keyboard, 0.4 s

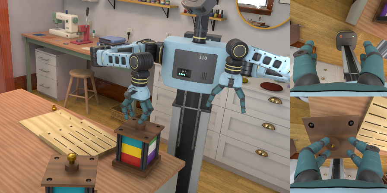R 7 504 1068, -1 100 -1, -88 -1 48, 43, tips 18 -28 131, 19 31 131, -19 29 131, -19 -29 131. L 349 435 1089, 0 100 0, -96 0 29, 112, tips 19 66 131, 19 -66 131, -19 -66 131, -19 66 131. Base. Camera 712, 3 36 93, 100 -8 0

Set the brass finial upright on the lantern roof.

R> a92 r1 w18 k4 e12 j3 x6 thumb 0 1 0 index 0 -1 0 ring 0 2 0 L> a1
